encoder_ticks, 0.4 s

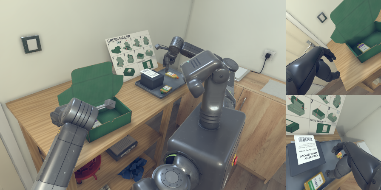R joints 141 76 -115 99 66 -93 71, 487 -518 993, 0 1 -100, 59 -81 0, 64, tips 15 7 124, 24 86 125, 7 86 125, -10 40 66, -21 39 60. L joints 98 70 -51 130 79 -84 44, 441 241 1041, 21 -5 -98, -94 25 -21, 42, tips 15 -19 125, 23 -75 125, 6 -75 125, -10 -40 66, -22 -39 60. Torso joints 181. Base. Camera -9 509 1531, 44 -70 -56, -81 -58 9
3656,2913,744,3177,2804,986,2853,64,15,7,124,24,86,125,7,86,125,-10,40,66,-21,39,60,3158,2848,1469,3530,2947,1097,2546,42,15,-19,125,23,-75,125,6,-75,125,-10,-40,66,-22,-39,60,181,0,0,2048

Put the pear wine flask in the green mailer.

3637,2846,690,2933,2773,967,2933,64,15,7,124,24,86,125,7,86,125,-10,40,66,-21,39,60,3159,2847,1470,3530,2948,1096,2546,42,15,-19,125,23,-75,125,6,-75,125,-10,-40,66,-21,-39,60,181,0,0,2048
